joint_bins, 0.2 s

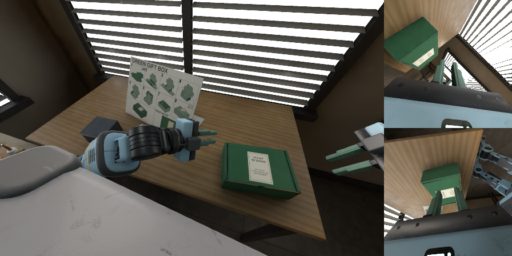R joints 101 60 -70 101 107 -87 119, 484 -269 195, -7 42 -91, -98 -20 -1, 30. L joints 49 40 -40 141 27 -59 145, 449 73 195, 68 -63 -39, 57 11 82, 17. Torso joints 433. Base. Head 22 48. Camera 173 29 541, 62 25 -74, 37 -93 0

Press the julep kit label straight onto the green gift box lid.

128 129 129 127 129 127 126 70 128 128 128 128 128 128 128 40 128 128 128 128 128 128
